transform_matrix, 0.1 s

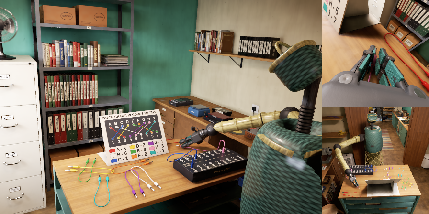R 988 -173 853, 58 57 -58, 70 -71 0, 13. Camera -450 802 1575, 85 -46 -26, -46 -88 5
matrix: 0.413 0.702 0.580 0.988 0.405 -0.712 0.574 -0.173 0.816 -0.002 -0.579 0.853; gripper: 0.013

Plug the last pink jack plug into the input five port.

matrix: 0.416 0.702 0.578 0.988 0.411 -0.712 0.569 -0.173 0.811 0.001 -0.585 0.876; gripper: 0.000
